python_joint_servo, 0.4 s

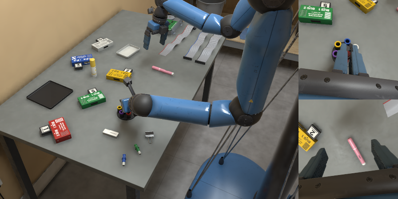R joints 1 22 83 4 -96 -158, 600 -208 134, 15 6 -99, -37 -92 -11, 94. L joints 15 -8 96 49 -61 110, 509 178 87, 62 -52 -59, -64 -77 0, 11. Torso joints 686. Base. Camera -8 948 873, 37 -67 -64, -87 -49 1
right.servo_j([0.012, 0.387, 1.445, 0.061, -1.683, -2.757])
right.gripper.move(0.094)
left.servo_j([0.263, -0.143, 1.679, 0.861, -1.064, 1.928])
left.gripper.move(0.011)
torso.move(0.686)
base.move(0.000, 0.000, 0.000)

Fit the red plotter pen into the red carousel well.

right.servo_j([0.012, 0.388, 1.444, 0.061, -1.683, -2.757])
left.servo_j([0.262, -0.140, 1.664, 0.863, -1.056, 1.918])
left.gripper.move(0.000)
